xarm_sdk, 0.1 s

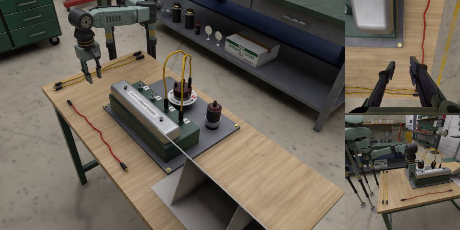R 810 -184 163, 2 2 -100, 51 -86 -1, 36. Base. Camera 1867 -32 864, -73 13 -67, 17 99 1
arm.set_servo_cartesian([810.3, -183.9, 163.4, -179.6, -1.3, 30.5])
arm.set_gripper_position(254)
base.move(0.0, 0.0, 0.0)

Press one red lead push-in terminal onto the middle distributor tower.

arm.set_servo_cartesian([800.8, -236.4, 141.8, -179.9, 6.1, 30.0])
base.move(0.0, 0.2, 0.0)
